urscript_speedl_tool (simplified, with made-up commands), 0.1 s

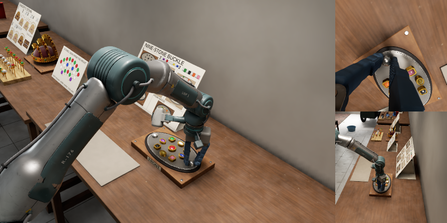R 129 733 820, -2 100 -1, -99 -1 12, 21. Base. Camera 785, 4 54 84, 100 -7 0

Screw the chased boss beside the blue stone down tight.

speedl(in_tool([-0.019, -0.007, -0.004, 0.00, -0.04, 2.01]), a=5)
rq_move(209)
set_base([0.000, 0.000, 0.00])
